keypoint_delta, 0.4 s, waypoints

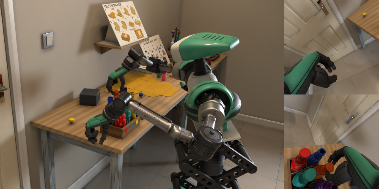R -109 607 1579, 1 100 -1, -96 0 -28, 28, tips 14 24 125, 24 67 126, 6 66 125, -10 42 56, -22 41 51. L -143 629 1090, 0 100 -1, 94 0 -34, 13, tips 15 -33 124, 24 -61 125, 6 -61 125, -10 -40 66, -21 -40 59. Base. Camera 822, 2 36 93, 100 -5 0

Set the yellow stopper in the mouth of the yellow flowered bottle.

R468473502518500507481500496t501493500i500512499m500511500r500499506l501498507 L500500499499501501500501502t500501500m501501499r500500500l500500500 B500500500
